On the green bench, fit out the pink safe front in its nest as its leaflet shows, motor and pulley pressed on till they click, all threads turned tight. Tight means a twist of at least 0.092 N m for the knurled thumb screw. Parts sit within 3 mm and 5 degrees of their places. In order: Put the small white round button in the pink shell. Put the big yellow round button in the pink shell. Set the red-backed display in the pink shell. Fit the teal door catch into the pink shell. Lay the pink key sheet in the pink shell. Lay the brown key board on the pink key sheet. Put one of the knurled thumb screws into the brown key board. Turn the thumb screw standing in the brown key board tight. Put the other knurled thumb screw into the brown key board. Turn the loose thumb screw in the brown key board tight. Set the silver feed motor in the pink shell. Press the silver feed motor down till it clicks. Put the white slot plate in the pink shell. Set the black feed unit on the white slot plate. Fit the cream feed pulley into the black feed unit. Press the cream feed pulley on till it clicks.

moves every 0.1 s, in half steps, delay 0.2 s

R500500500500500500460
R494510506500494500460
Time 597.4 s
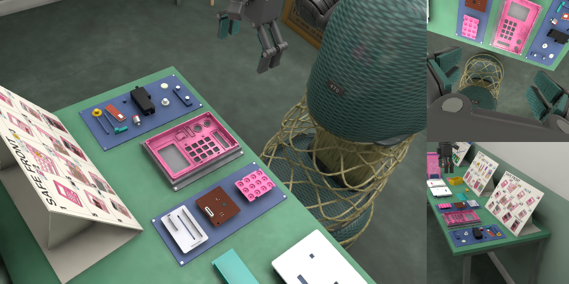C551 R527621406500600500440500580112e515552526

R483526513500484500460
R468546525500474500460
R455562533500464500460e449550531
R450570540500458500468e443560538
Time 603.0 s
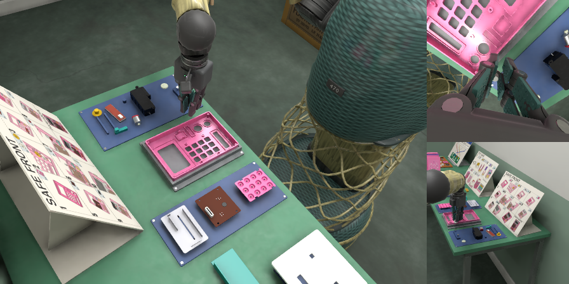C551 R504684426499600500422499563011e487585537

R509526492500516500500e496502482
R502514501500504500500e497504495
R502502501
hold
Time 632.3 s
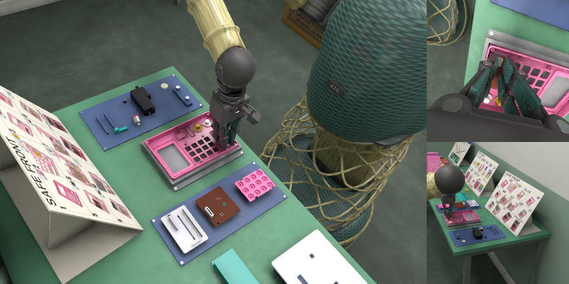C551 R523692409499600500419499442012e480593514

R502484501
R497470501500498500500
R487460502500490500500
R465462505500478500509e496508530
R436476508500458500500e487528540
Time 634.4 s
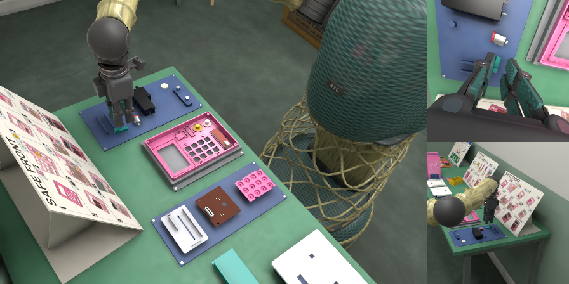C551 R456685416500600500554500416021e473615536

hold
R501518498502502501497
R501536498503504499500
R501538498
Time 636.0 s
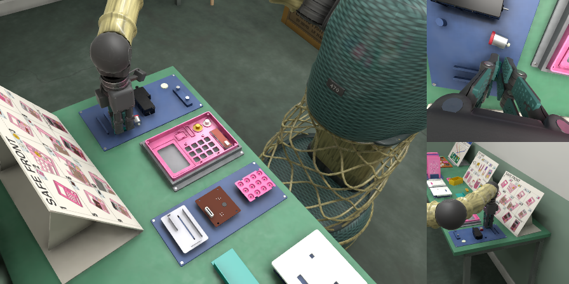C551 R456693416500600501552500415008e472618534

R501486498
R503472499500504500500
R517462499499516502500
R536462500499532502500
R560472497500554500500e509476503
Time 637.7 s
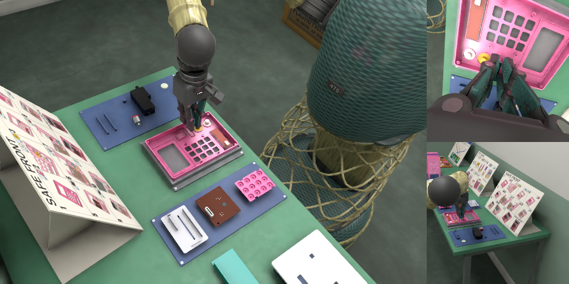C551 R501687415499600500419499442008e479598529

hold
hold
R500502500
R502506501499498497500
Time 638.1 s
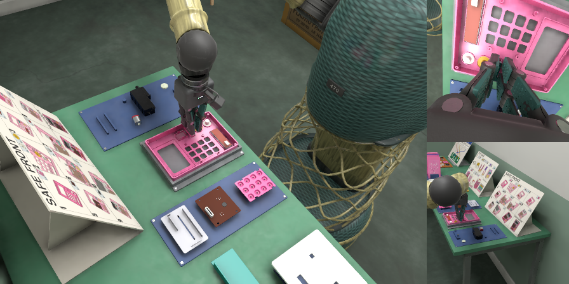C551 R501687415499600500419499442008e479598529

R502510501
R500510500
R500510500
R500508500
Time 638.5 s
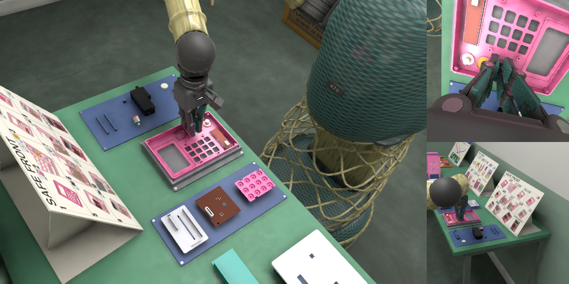C551 R501689415500600499419500441008e478599530

R500508500
hold
hold
hold
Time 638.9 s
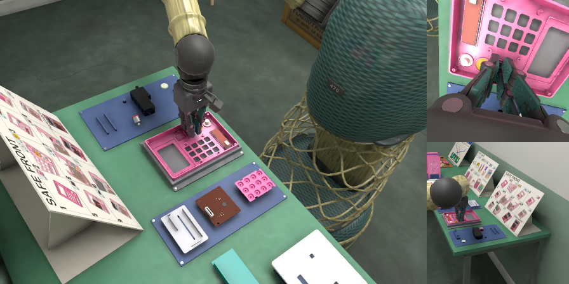C551 R501691415500600499419500441008e478600529

R501500498500500500504
hold
hold
hold
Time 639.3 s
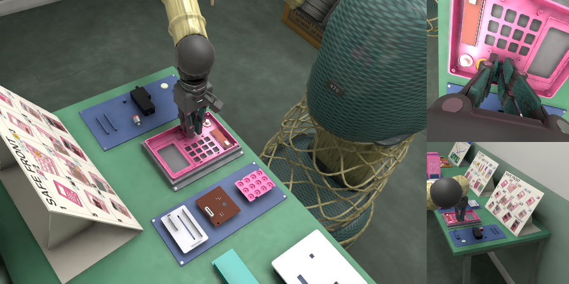C551 R501691415500600499419500441013e478600529

R502492501e499502502
R502480501e503496505
R504468495500506500500e506488502
R511458487500514500500e509480492
R526462467498532499540e512470472
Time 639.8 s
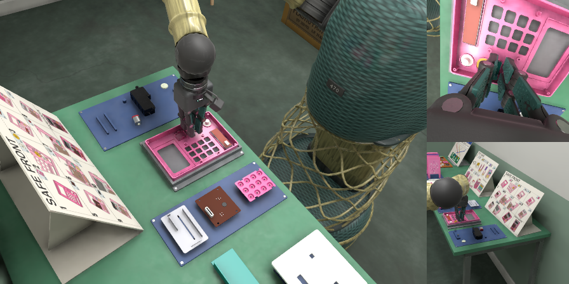C551 R501688415500600499419500442012e478599530

R545478443496556501540e515460444
R556492428494572500540e518454422
R560496421492578497540e524452415
R562496424492580499521e532448412
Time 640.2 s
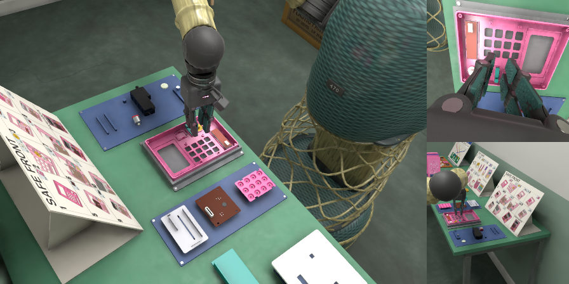C551 R509682406500600497405499470044e482591519

R562498424493578502500e540446408
R562498422493578502500e548442402
R562498422493580502500e559440400
R559498427492576504500e567442402
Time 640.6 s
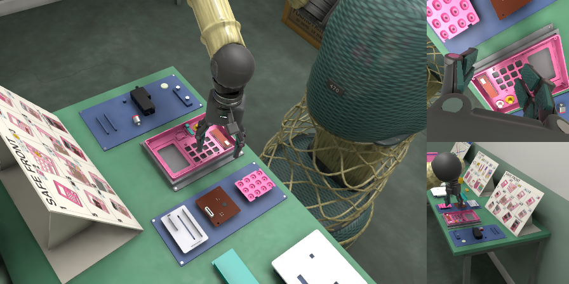C551 R522681389496600493404498528075e491579498

R555500430492572504500e569450407
R542506445493556502500e557464424
R525520468496532501500e532486450
R508520488497514501500e511498474
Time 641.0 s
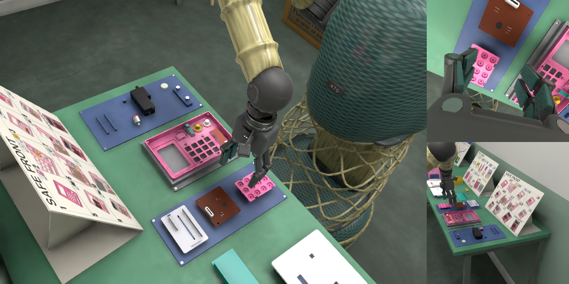C551 R535682374490599492433499575075e505568478

hold
R502502501
R502500501
hold
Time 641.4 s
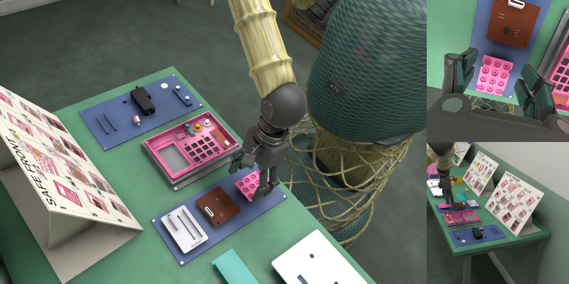C551 R537685371488599492442500581075e507568475

hold
R500516500500500500497
R498534499
R498538499
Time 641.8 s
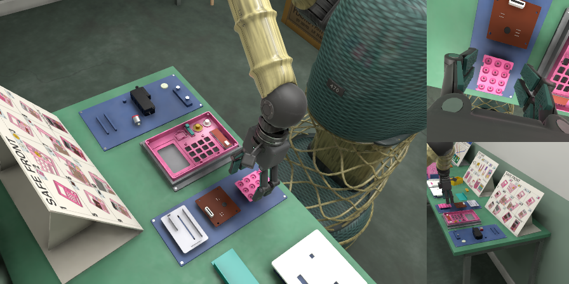C551 R537686371488599492441500581075e507568474

R500528500
R502512501e493510496
Re493508502
hold
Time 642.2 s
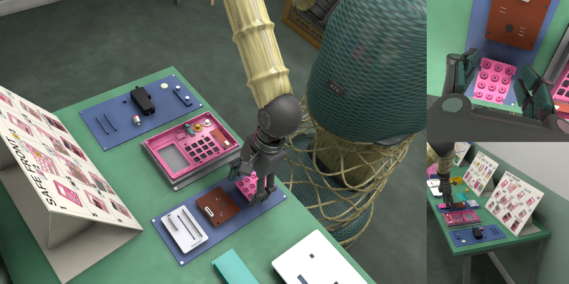C551 R537692371488599492441500581072e506570471

R500500500500500500493
hold
hold
hold
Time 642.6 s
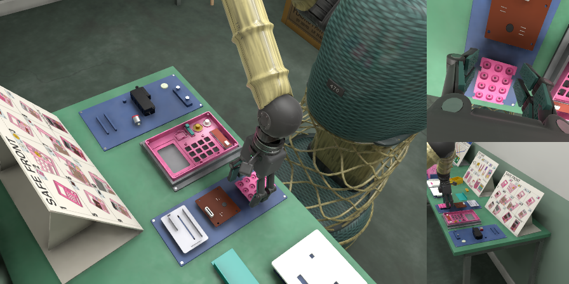C551 R537692371488599492441500581065e506570471

R500498500500500500494
hold
hold
hold
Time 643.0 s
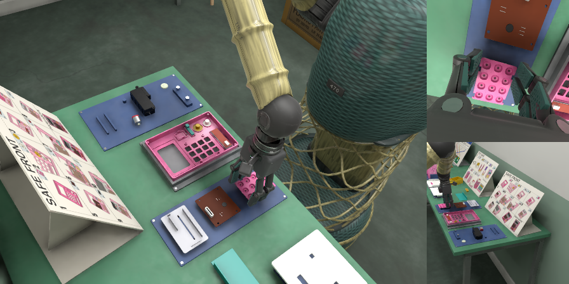C551 R537692371488599492441500581062e506570471

R500486500
R497472501
R485468514
R466474531
R443484550e471502568
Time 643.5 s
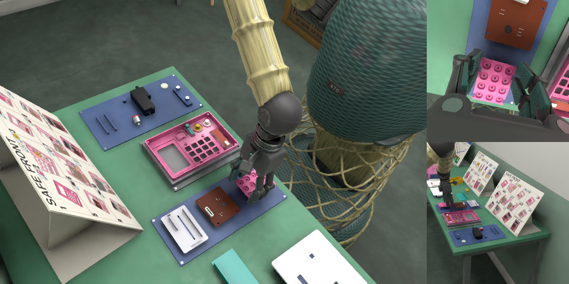C551 R536688372488599492441500581061e506568475

R426492564e461510584
R419498570e464514589
R419500572e469514591
R422500569e472516588
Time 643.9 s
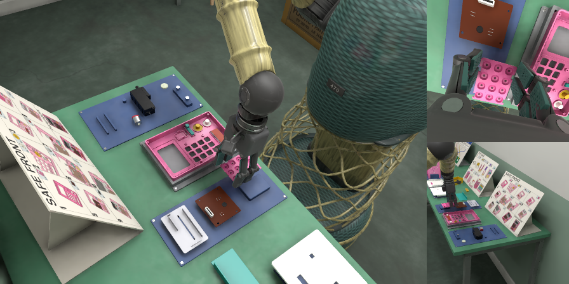C551 R522685383488599492441500581061e499570492

R428504562e476518576
R450518542
R477528520
R492522506
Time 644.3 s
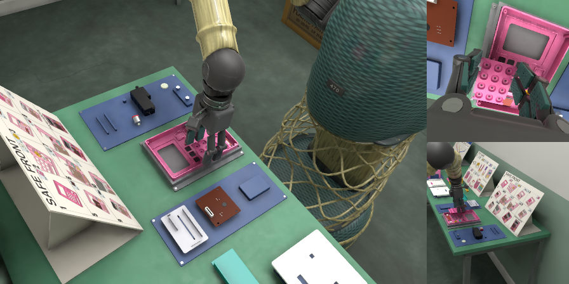C551 R505687398489599491441500581061e493574508

hold
hold
hold
R501504498
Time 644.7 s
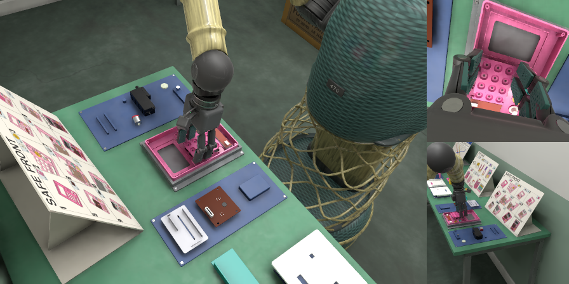C551 R504690399488599492441500581061e492574508

R501510498
R500510500
R500508500
R500508500
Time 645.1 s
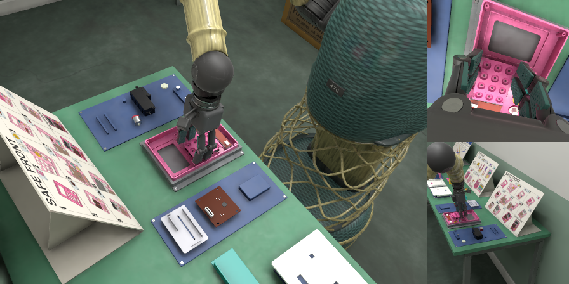C551 R504691398488599492441500581061e492575507

R500508500
R500508500
R502508501
R503506499
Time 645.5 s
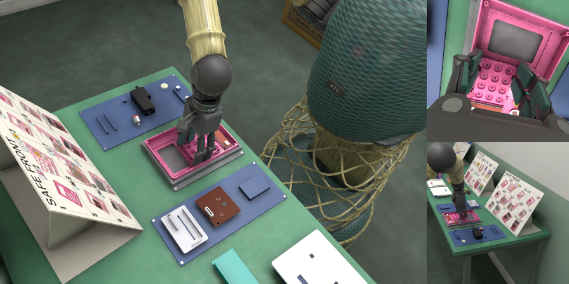C551 R504693398488599492441500581061e492575506

R501504498e494508500
hold
hold
R500502500500502500503
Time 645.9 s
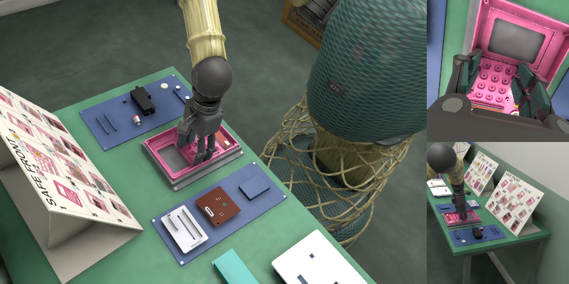C551 R504694398488599492441500581062e491576506

hold
R500500500500500500500
R500488500
R501474498500498500500
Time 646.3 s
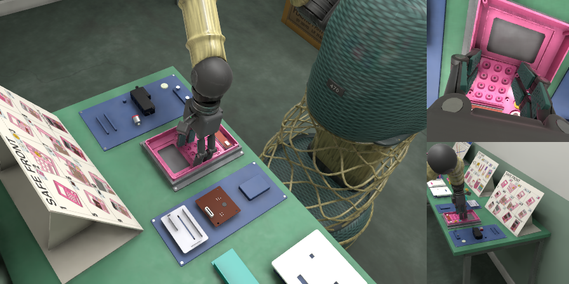C551 R504694398489599492442500581065e491576506

R504460487500486500500
R506454470503470499460e496504499
R512468445505444497460e484526473
R516484421508418496460e474544447
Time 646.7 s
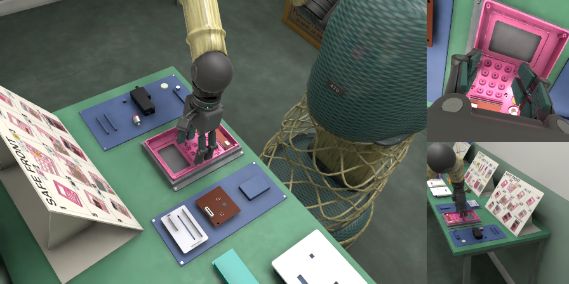C551 R504687397489599491436500577065e492575507

R520492410508406496500e473552430
R520492410508406496500e479552425
R519494412507406498500e485550419
R519494412506406500500e493546415
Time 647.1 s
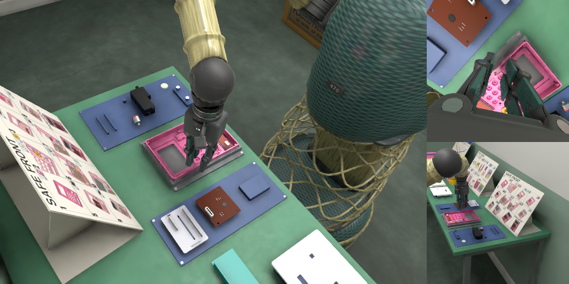C551 R508683380497600493404499527022e487585493

R519494413506408502500e500542413
R516498421506414502500e505540417
R510510444504440501500e504534438
R506522470502466501500
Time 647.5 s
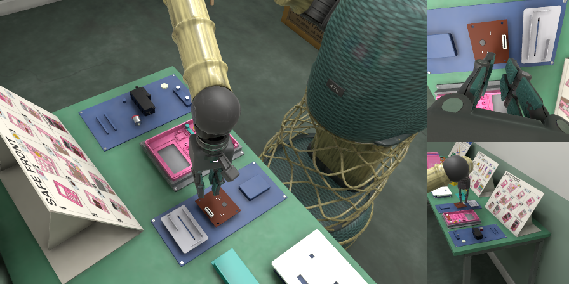C551 R513682359500600499412500452022e487595474

R504516489
R501506496499496502500
hold
hold
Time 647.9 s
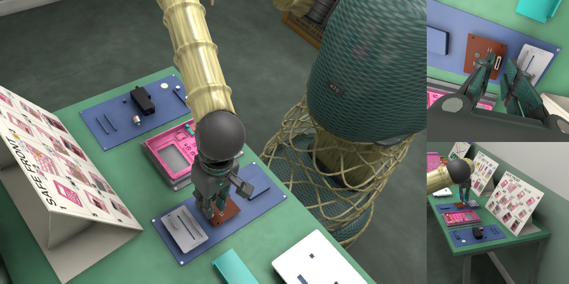C551 R514685355500600500421500439022e487598469

hold
hold
R502518501500502500496
R502536501
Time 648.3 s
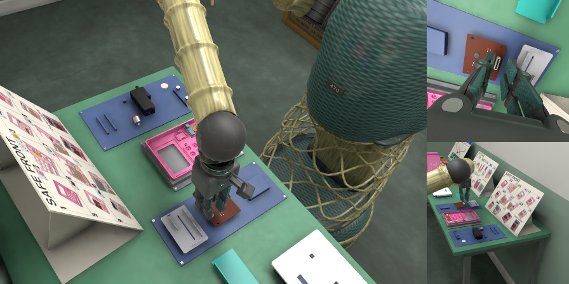C551 R514685355499600500421500439022e487598469

R502538501e493518496
R499526502e492518497
R499512502e496508501
R500504500
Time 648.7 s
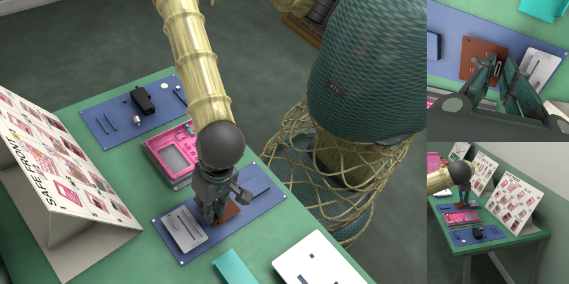C551 R514692355500600500420500440018e486601468

hold
R503500499500500500492
hold
R500500500
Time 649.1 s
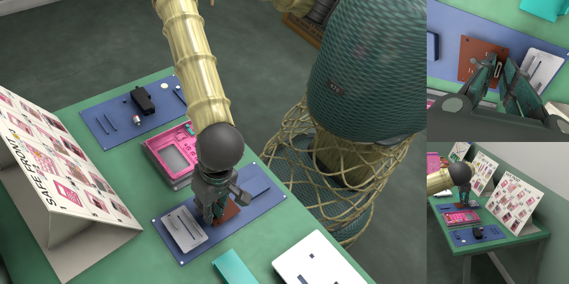C551 R514693355500600500420500440013e486601468

hold
hold
hold
hold
R502500501500500500503
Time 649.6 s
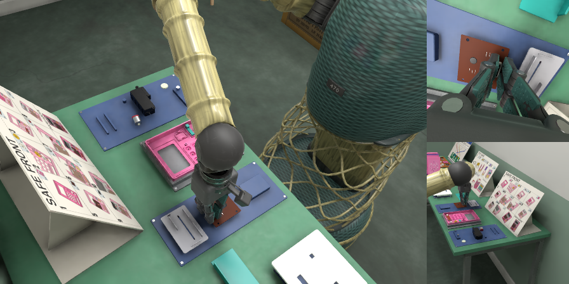C551 R514693355500600500420500440009e486601468

R502500501500500500503
R500500500500500500497
hold
hold
hold
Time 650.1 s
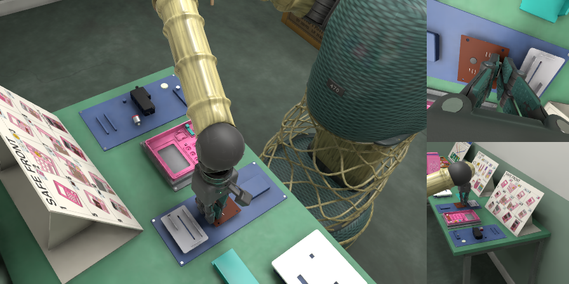C551 R514693355500600500420500440007e486601468

R501500498500500500497
R501500498500500500506
hold
hold
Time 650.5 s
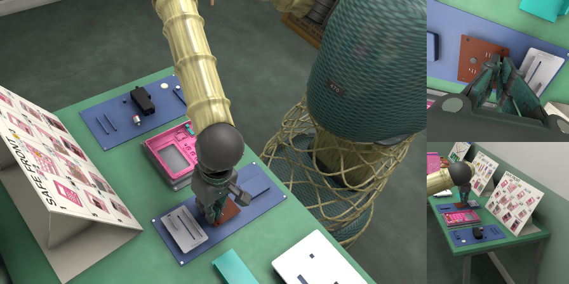C551 R514693355500600500420500440007e486601468

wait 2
R502486501
R501472504
R497466522
R491470545e490484549
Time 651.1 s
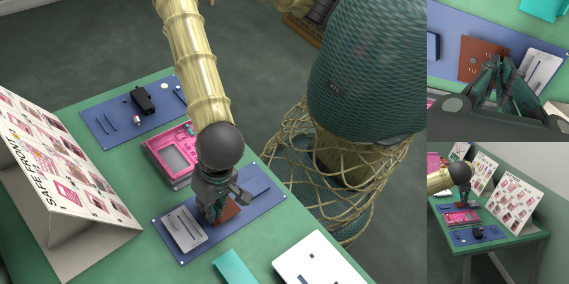C551 R514689356500600500420500440007e487600469

R483480575e481488576
R478492596500502500500e476490595
R477496606e477492604
R476496608501502498500e481496607
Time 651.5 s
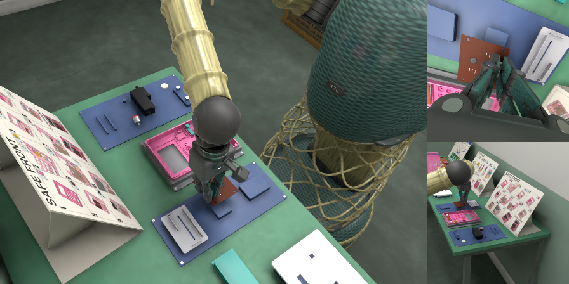C551 R510686370499600499420499440007e483597484

R477496604503502499500e484498604
R481500595503502499500e488504593
R486512567
R492522535502502501500
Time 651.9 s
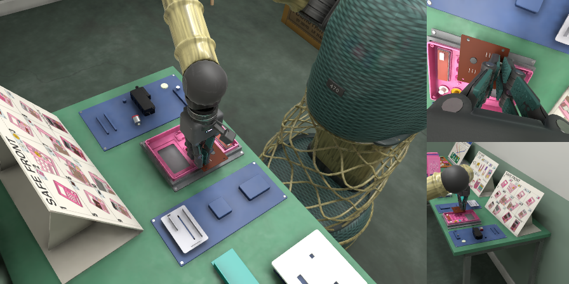C551 R505685392500600499419499441007e479596507

R498518512
R501508503
hold
hold
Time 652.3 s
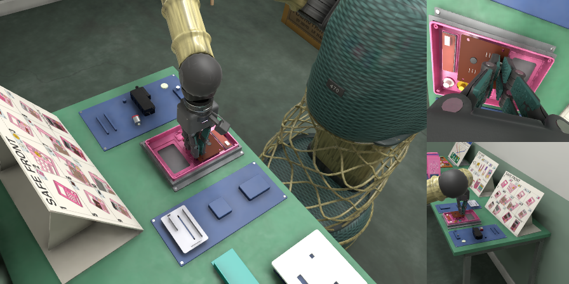C551 R504689397499600500419499442007e478597510

R498504499
R498508499
R498512499
R500510500
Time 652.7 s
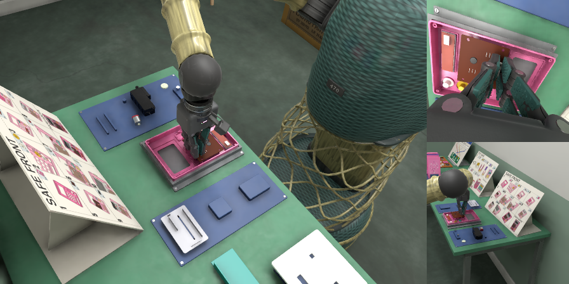C551 R504690397500600500419500442007e478598510

R501510498
R501508498
R500506500
R500504500
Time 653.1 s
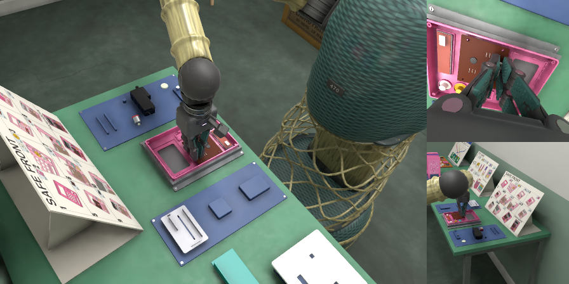C551 R504692397500600500419500442007e478598510

hold
R500502500
hold
hold
R500502500500500500510
